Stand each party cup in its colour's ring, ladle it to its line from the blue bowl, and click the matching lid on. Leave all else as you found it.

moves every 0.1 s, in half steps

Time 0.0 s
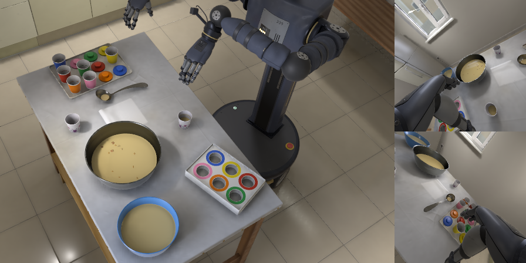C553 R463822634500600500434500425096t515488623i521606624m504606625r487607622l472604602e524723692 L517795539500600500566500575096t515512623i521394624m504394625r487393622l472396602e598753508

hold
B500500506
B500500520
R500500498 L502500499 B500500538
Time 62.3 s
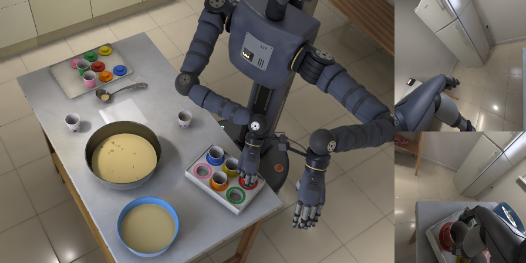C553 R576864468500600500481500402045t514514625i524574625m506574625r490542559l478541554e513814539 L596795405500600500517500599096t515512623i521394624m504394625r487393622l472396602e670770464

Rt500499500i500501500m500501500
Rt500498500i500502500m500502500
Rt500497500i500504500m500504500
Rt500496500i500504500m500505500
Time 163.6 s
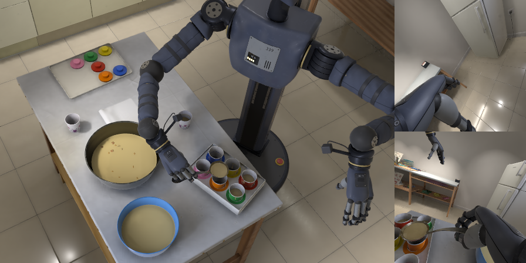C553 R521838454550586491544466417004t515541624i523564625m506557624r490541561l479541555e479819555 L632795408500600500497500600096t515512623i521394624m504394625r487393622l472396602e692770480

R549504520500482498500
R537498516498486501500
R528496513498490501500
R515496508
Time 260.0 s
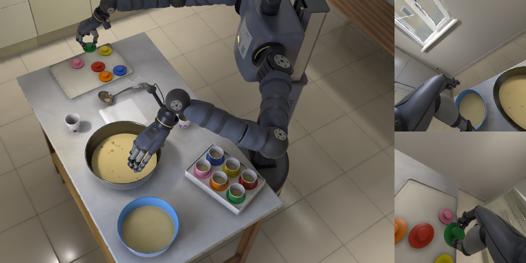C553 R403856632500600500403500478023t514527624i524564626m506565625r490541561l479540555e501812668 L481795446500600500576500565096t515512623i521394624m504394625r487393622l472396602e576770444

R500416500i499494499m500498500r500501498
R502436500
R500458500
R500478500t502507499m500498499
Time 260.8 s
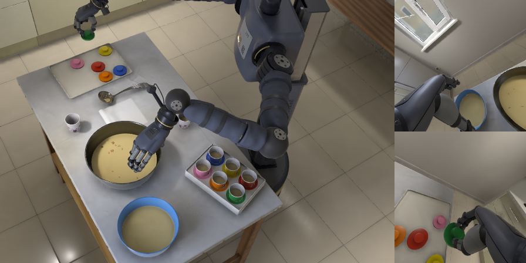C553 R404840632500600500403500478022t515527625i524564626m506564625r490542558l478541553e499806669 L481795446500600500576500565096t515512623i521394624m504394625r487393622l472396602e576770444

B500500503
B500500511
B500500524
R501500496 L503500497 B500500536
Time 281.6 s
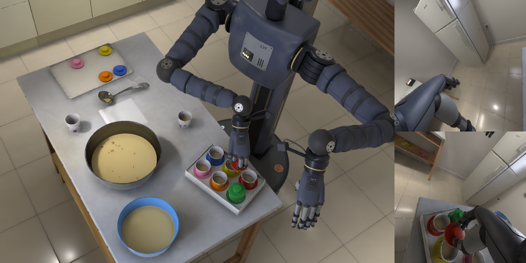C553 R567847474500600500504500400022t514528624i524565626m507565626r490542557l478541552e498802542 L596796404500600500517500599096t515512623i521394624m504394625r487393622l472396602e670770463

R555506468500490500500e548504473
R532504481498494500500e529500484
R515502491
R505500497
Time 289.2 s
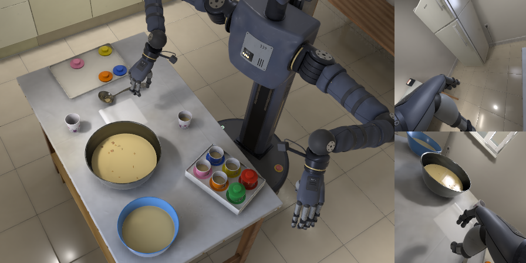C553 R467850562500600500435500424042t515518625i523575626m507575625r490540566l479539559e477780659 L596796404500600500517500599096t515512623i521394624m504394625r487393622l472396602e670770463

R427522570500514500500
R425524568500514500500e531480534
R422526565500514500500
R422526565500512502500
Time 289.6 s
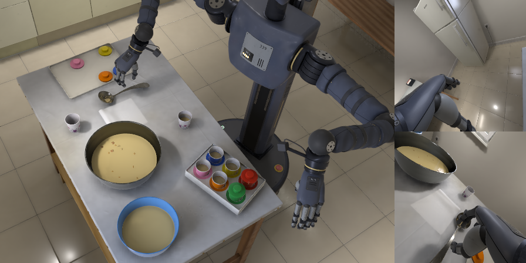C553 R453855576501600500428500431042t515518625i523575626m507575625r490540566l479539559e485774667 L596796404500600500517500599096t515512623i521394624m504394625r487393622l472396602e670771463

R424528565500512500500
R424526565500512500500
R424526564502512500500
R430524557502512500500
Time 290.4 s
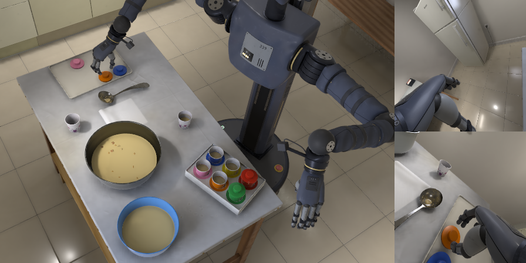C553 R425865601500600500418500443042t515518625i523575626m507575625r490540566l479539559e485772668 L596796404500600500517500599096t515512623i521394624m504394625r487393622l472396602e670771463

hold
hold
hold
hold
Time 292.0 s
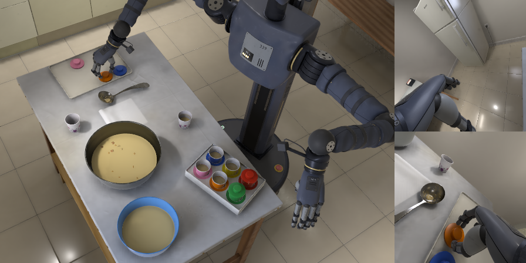C553 R424872601500600500418500443035t515522625i523572626m507572625r490540566l479539559e483775665 L596796404500600500517500599096t515512623i521394624m504394625r487393622l472396602e670771463

Rt500506500i500494500m500495500
Rt500506500i500494500m500495500
Rt500506500i500494500m500495500
R500502500t500502500i500498500m500499500
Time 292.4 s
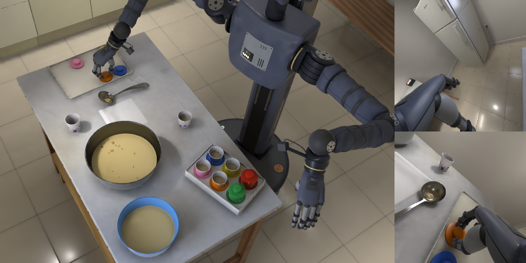C553 R424873601500600500418500443025t515526625i524566626m507567626r490540566l479539559e483775665 L596796404500600500517500599096t515512623i521394624m504394625r487393622l472396602e670771463

Rt501506498i500497499m500498499r500500499l500500499
Rt501509497m500497498r500500497l500500497
R500500502
R500490500t501509498i499495499m500496499r500500497
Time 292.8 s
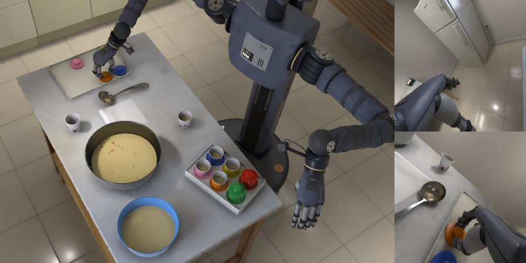C553 R425873601500600500418500443024t515528624i524566626m507567625r490540564l479539557e483775665 L596796404500600500517500599096t515512623i521394624m504394625r487393622l472396602e670771463

R500478498r500500497l501501498
R503460495l501501498
R511448490500498500500r500500497l501501498
R522450477500496500500r500500497l500500498
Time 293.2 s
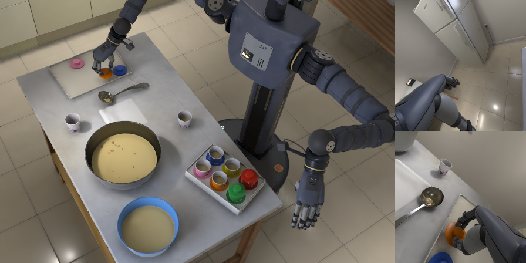C553 R425867600500600500418500443023t515528624i523565626m507567625r490540561l479540555e485772667 L596796404500600500517500599096t515512623i521394624m504394625r487393622l472396602e670771463

R536460462500494500500e513498514
R550464447500490500500
R559462436500488500500r499501499l500501499
R565462432500486498500
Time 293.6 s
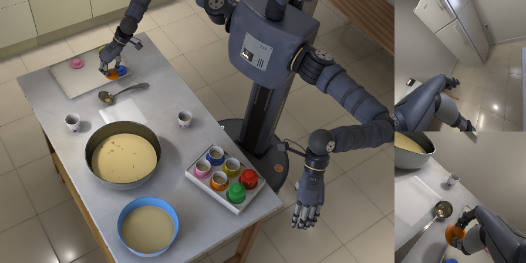C553 R436856589500600500422500437022t515528624i523565626m507566625r490540559l479540553e487772669 L596796404500600500517500599096t515512623i521394624m504394625r487393622l472396602e670771463

R567462430500486498500
R565462428500488500500r500501499
R564462427498488500500
R562464425498486500500
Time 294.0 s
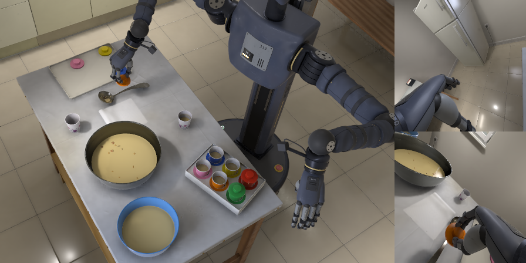C553 R450848572500600500429500430022t515528624i523565626m507566625r490542558l478541553e483775665 L596796404500600500517500599096t515512623i521394624m504394625r487393622l472396602e670771463

R558464424500486500500
R553464419500486500500
R550468416500488498500
R552474416500488498500e453532424
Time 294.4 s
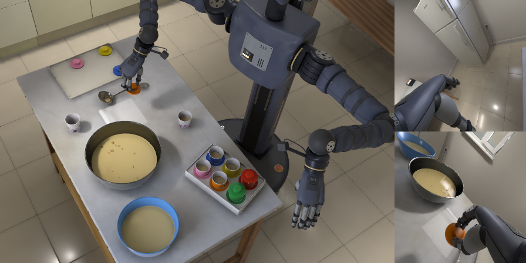C553 R462840554500600500436500423022t515529624i523565626m507566625r490542558l478541553e474782654 L596796404500600500517500599096t515512623i521394624m504394625r487393622l472396602e670771463

R556478417500486500500e456528419
R562486419500486500500e460528412
R565494421500486500500
R566500424498486500500
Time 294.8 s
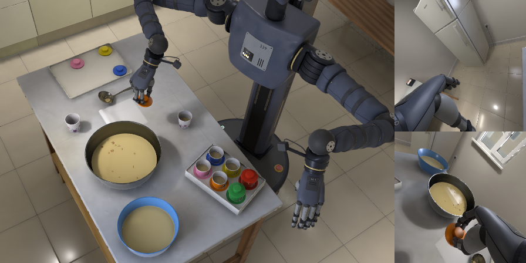C553 R475837536500600500445500416022t515529624i523565626m507566625r490542558l479541553e464789634 L596796404500600500517500599096t515512623i521394624m504394625r487393622l472396602e670770463

R570502425498486500500
R574504428500486500500
R574508428500486500500e496522394
R574510428500486502500e501518395
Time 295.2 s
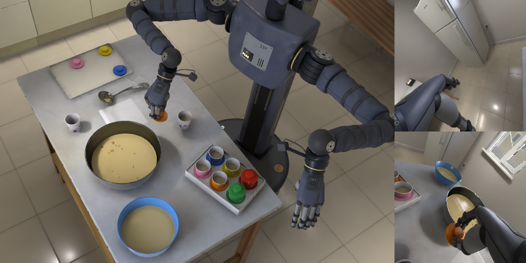C553 R489838521501600500453500412022t515529624i523565626m507566625r490542558l478541553e461795611 L596796404500600500517500599096t515512623i521394624m504394625r487393622l472396602e670770463

R575510430500486500500
R575510432500486500500
R575512432500486500500
R575514432498486500500
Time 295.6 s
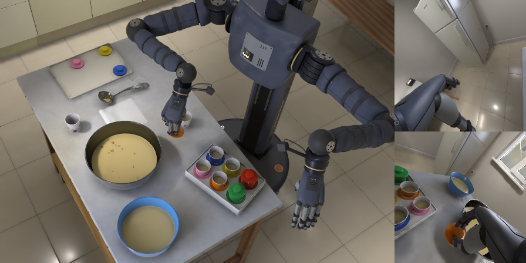C553 R507840503500600501464501407022t515529624i523565626m507566625r490542558l479541553e465800589 L596796404500600500517500599096t515512623i521394624m504394625r487393622l472396602e670770463

R575514432498488500500e534512412
R577514433500488500500e538506413
R577512433500486500500
R577512433498486500500
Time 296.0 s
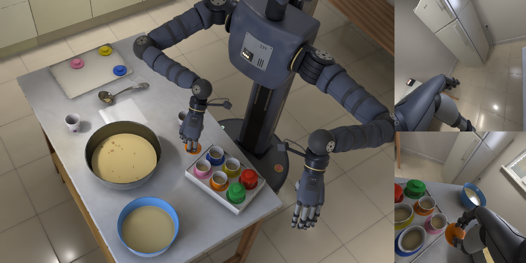C553 R524844487500600501474501403022t515529624i523565626m507566625r490542558l479541553e473802569 L596796404500600500517500599096t515512623i521394624m504394625r487393622l472396602e670770463

R577514433498486500500
R574514434498486500500t499507499m499496499r500501499
R571512437498488500500e557500438
R561510447500490500500
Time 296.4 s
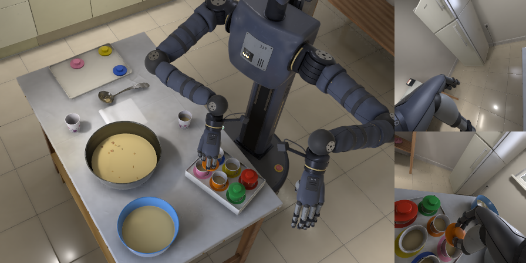C553 R540847472500600500484500401022t514528625i523565626m506566625r490542557l479541552e486804553 L596796404500600500517500599096t515512623i521394624m504394625r487393622l472396602e670770463

R545508460500492500500
R527506476498494500500
R513502489
hold
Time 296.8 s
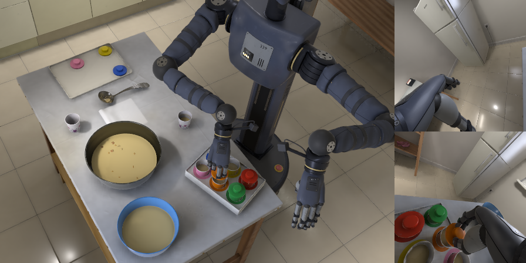C553 R547848466500600500489500401022t514528625i523564626m506566625r490543557l479541552e492804547 L596796404500600500517500599096t515512623i521394624m504394625r487393622l472396602e670770463

R500500500
hold
Rt501508498i500496499m500497499
hold
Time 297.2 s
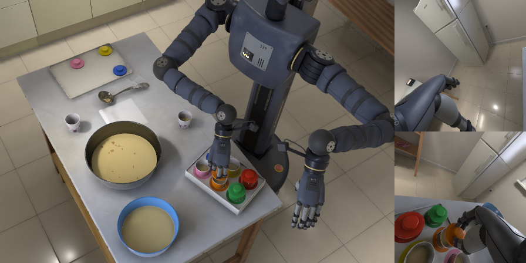C553 R547848466500600500488500401022t514528625i523564626m506566625r490543557l479541552e492804547 L596796404500600500517500599096t515512623i521394624m504394625r487393622l472396602e670770463

hold
R502510500
R502522500
R501530502
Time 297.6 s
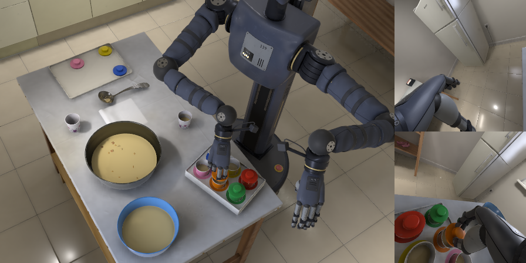C553 R548851466500600500488500401022t514529625i524564626m506566625r490543557l479541552e493806547 L596796404500600500517500599096t515512623i521394624m504394625r487393622l472396602e670770463

R501534502
R502528500
R502522500
R500518502
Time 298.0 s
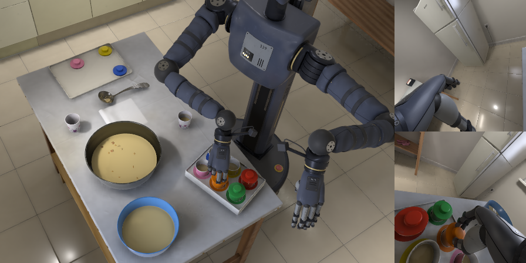C553 R548857466500600500489500401023t514528625i524565626m506566625r490543557l479541552e494809548 L596796404500600500517500599096t515512623i521394624m504394625r487393622l472396602e670770463

R498516501
R498522501
R498526501
R498526501
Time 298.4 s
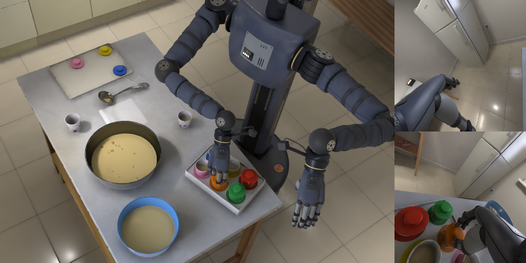C553 R548857466500600499489499401023t514527625i524564625m506566625r490543557l479541552e494810549 L596795405500600500517500599096t515512623i521394624m504394625r487393622l472396602e670770463

R498524501e500502500
R498516501
R498506501
R496490499
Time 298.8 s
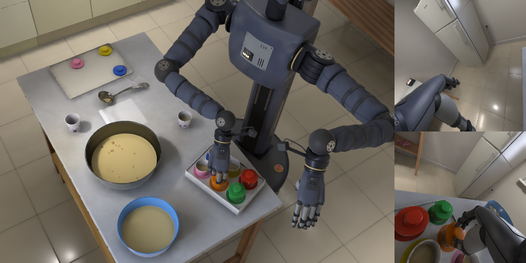C553 R548857466500600500489500401023t514527625i524565625m506567625r490543557l479541552e493809548 L596796405500600500517500599096t515512623i521394624m504394625r487393622l472396602e670770463

R496476499
R498474500
R498484501
R498492500
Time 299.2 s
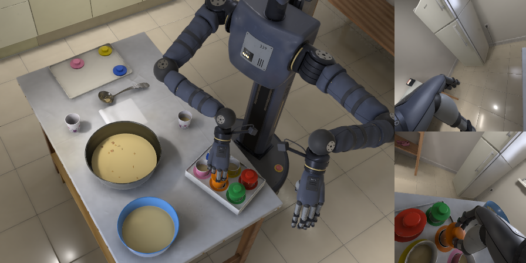C553 R547853466500600500488500401023t514527625i524565626m506567625r490543557l479541552e493807548 L596795404500600500517500599096t515512623i521394624m504394625r487393622l472396602e670770463

hold
R500498500
hold
hold
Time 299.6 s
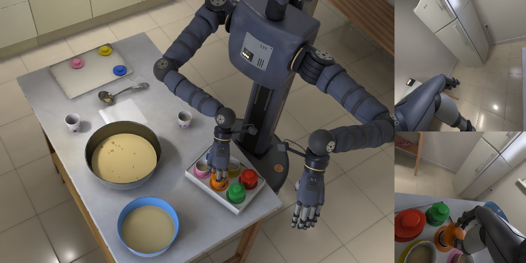C553 R547853466500600500488500401023t514527625i524565626m506567625r490543557l479541552e493807548 L596796404500600500517500599096t515512623i521394624m504394625r487393622l472396602e670770463

hold
R502506500
R502514500
R501518502
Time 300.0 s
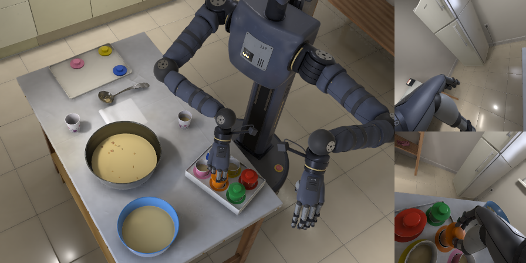C553 R548854466500600500489500401023t514527625i524565626m506567625r490543557l479541552e493807548 L596796404500600500517500599096t515512623i521394624m504394625r487393622l472396602e670770463

R501518502t501507498i499497499m500497499
R501514502t500502500i500499500m500499500
R500508500t500499500i500501500m500501500
R500500500t500498500i500502500m500502500
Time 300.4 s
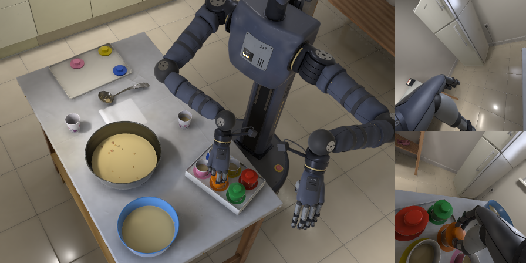C553 R548857466500600500489500401025t514526625i524565626m506567626r490543557l479541552e493809548 L596796404500600500517500599096t515512623i521394624m504394625r487393622l472396602e670770463

R500498500t500497500i500504500m500504500
Rt500496500i500505500m500505500
Rt500493500i500508500m500507500r500500503l500499502
Rm500505500r500500504l501498503
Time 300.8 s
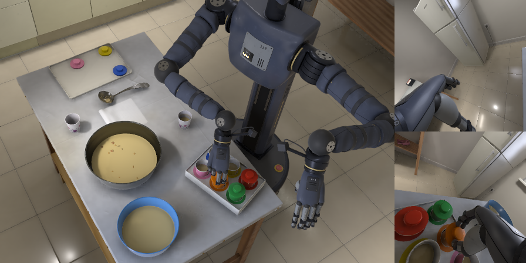C553 R548857466500600500488500401035t514522625i524571626m506573626r490542558l478541553e493809548 L596796404500600500517500599096t515512623i521394624m504394625r487393622l472396602e670770463

R500498502t501497500r500499504l500499505
Rr500500503l500499504
R500496500r500498504l500500503
R500486500
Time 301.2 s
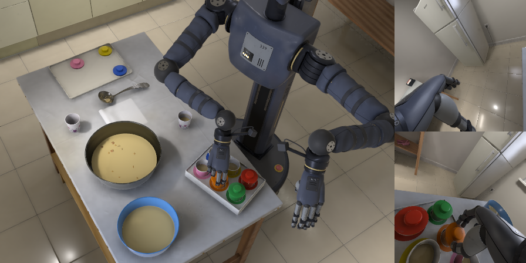C553 R548856466500600500488500401042t515519625i524575626m506575626r490542563l478539558e493809548 L596796404500600500517500599096t515512623i521394624m504394625r487393622l472396602e670770463

R497472503r500499503l501500502
R492464508
R483468518500504500500e480480507
R467480533500508500500e466486522
